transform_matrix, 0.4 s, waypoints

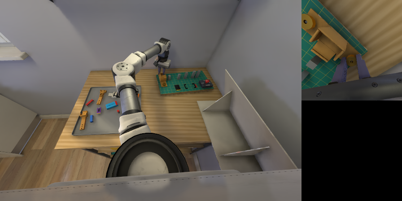R 882 -126 43, 1 0 -100, 47 88 0, 23. Base. Head -3 54. Camera 242 -4 571, 58 -3 -81, -6 -100 0
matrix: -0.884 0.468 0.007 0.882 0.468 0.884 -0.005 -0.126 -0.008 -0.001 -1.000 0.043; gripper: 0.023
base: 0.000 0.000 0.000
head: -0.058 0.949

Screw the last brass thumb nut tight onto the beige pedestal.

matrix: -0.885 0.465 0.007 0.882 0.465 0.885 -0.004 -0.126 -0.008 0.000 -1.000 0.042; gripper: 0.033
